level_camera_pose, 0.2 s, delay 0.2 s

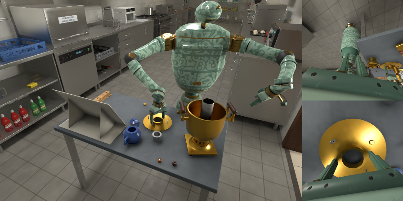R 49 761 987, -1 100 0, -78 0 -62, 94. L 630 582 915, -24 86 45, -88 1 -48, 21. Base. Camera 788, 0 52 85, 100 0 0
R512690497499600500422500438094 L657646479476586545412501452021 B500500500

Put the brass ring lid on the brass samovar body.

R512691497500600500422499438094
